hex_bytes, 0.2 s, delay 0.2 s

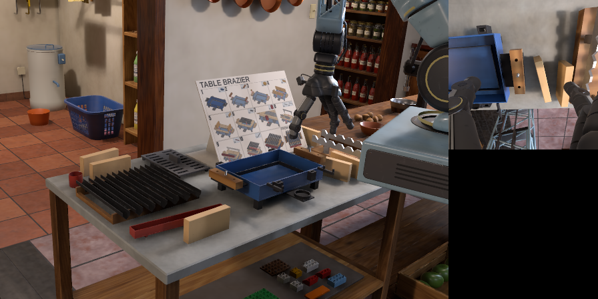R 306 447 1501, -4 100 -2, 83 5 56, 143, tips 0 -85 176, 30 125 157, 0 82 179, -30 125 157. Base. Camera 599, 2 33 94, 100 -5 0

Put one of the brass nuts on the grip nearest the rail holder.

9259FF7C67F180B9CE3F98008318088008008008007A6806800800800800800800
